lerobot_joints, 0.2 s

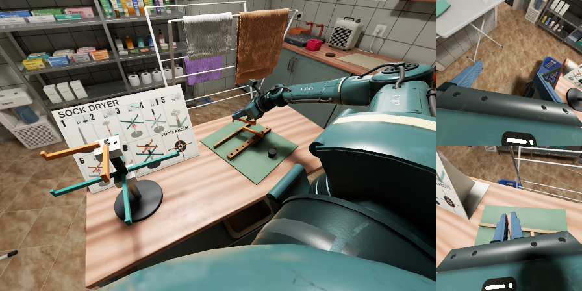R joints 102 87 -129 81 -36 24 -63, 500 -551 124, 73 21 -65, 29 -96 1, 8. L joints 59 121 -54 138 -108 44 47, 375 445 327, 76 14 -63, 18 -98 0, 110. Torso joints 472. Base. Head -43 44. Camera 89 -57 554, 53 -50 -69, -69 -73 0
{"right_j1.pos": 101.5, "right_j2.pos": 86.9, "right_j3.pos": -128.6, "right_j4.pos": 80.6, "right_j5.pos": -35.9, "right_j6.pos": 24.2, "right_j7.pos": -63.0, "right_grip.pos": 7, "left_j1.pos": 58.5, "left_j2.pos": 121.5, "left_j3.pos": -53.6, "left_j4.pos": 137.6, "left_j5.pos": -107.9, "left_j6.pos": 43.5, "left_j7.pos": 47.3, "left_grip.pos": 100, "t1.pos": 471.5, "forward.pos": 0.0, "left.pos": 0.0, "turn_left.pos": 0.0, "pan.pos": -43.5, "tilt.pos": 43.5}

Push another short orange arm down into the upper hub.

{"right_j1.pos": 104.3, "right_j2.pos": 89.2, "right_j3.pos": -126.0, "right_j4.pos": 89.4, "right_j5.pos": -49.3, "right_j6.pos": 27.0, "right_j7.pos": -52.7, "right_grip.pos": 0, "left_j1.pos": 58.5, "left_j2.pos": 121.5, "left_j3.pos": -53.6, "left_j4.pos": 137.6, "left_j5.pos": -107.9, "left_j6.pos": 43.5, "left_j7.pos": 47.3, "left_grip.pos": 100, "t1.pos": 471.5, "forward.pos": 0.1, "left.pos": 0.0, "turn_left.pos": 0.0, "pan.pos": -43.5, "tilt.pos": 43.5}
